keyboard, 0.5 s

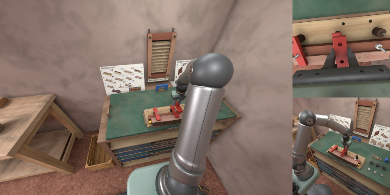R 239 562 522, 0 100 0, 98 0 18, 29. Base. Camera 718, 0 69 73, 100 0 0

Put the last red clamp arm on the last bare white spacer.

> d118 f4 w19 x29
